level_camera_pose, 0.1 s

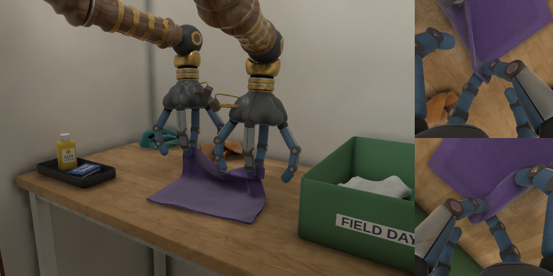R 106 269 760, -8 99 -12, 42 15 90, 4, tips 0 -9 178, 75 0 179, -3 15 179, -75 0 179. L -47 254 881, 2 98 -18, -29 -17 -94, 2, tips 0 9 178, 70 0 179, -1 -13 179, -70 0 179. Base. Camera 339, 0 25 97, 100 0 0
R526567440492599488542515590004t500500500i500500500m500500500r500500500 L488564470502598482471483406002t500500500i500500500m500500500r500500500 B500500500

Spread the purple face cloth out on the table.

R529570443492599488542514590000t500505497m503494497r499500500 L491568474502599483471484406000t500493496m501508496
